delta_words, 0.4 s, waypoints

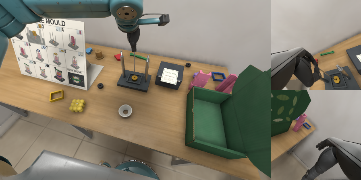R 548 364 142, 0 100 0, 22 0 98, 96, tips 15 -12 123, 21 106 124, 4 106 125. L -7 255 392, 3 100 4, 11 3 -99, 0, tips 18 -37 106, 20 -52 108, 6 -45 64. Base. Head 12 54. Camera 454, 0 81 59, 100 0 0

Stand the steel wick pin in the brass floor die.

R right 0 L right 1 down 16 tipaway 1 open 1t501497499i500503498m500501501
